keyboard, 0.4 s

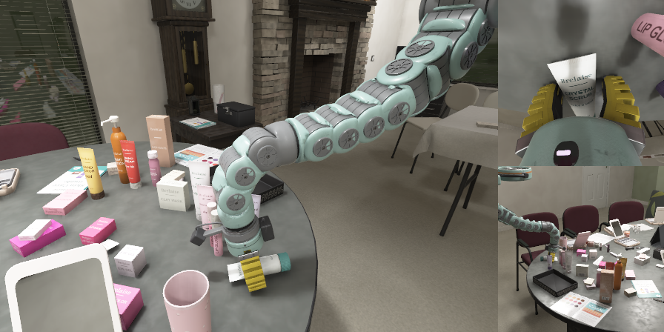R 5 417 410, 20 98 3, -17 0 99, 56. Camera 1171, 0 42 91, 100 1 0

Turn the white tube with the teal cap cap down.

> x40
